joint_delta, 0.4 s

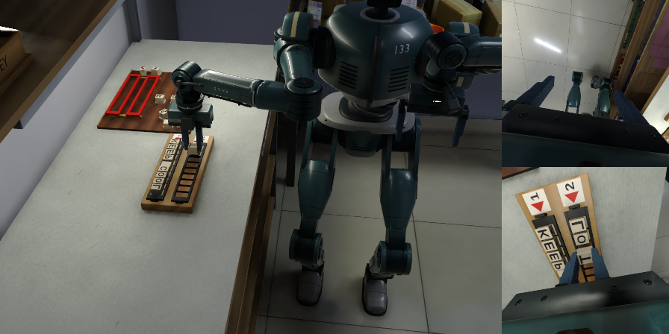R joints 93 -16 90 123 88 89 70, 290 -455 898, 1 -1 -100, -6 100 -1, 24. L joints 122 35 -96 104 -61 97 -111, 398 121 1069, 0 0 -100, 0 -100 0, 110. Torso joints 318. Base. Camera 1467 -58 1790, -77 -16 -62, -19 98 -1

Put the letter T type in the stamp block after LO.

R481504523499531486501488 L500500500500500500500500 B500500500
